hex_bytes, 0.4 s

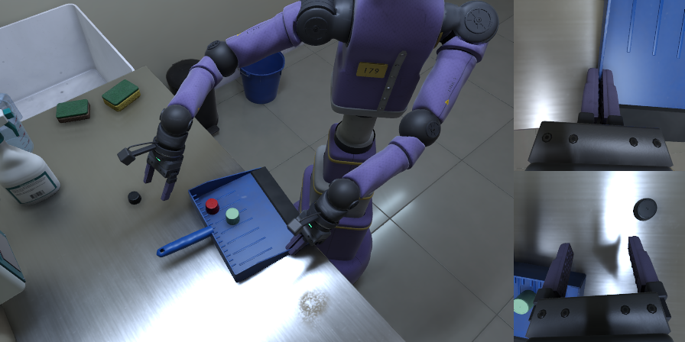R -232 758 506, -35 86 -36, -71 1 71, 58. L 80 820 380, -54 78 -31, -50 0 87, 3. Camera 843, 0 81 59, 100 0 0

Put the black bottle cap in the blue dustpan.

904A5E94078A8158AB26A800800800800800800FFF
